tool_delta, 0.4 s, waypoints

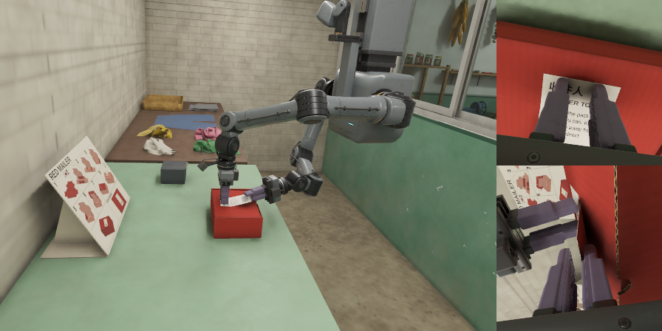R 38 541 1220, -90 20 -39, 20 98 3, 12. L -51 550 1206, 0 100 0, -14 0 99, 24. Base. Camera 643, 2 32 95, 100 -7 0

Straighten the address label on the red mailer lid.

R493506475500500500500 L499500503500500500501 B500500500
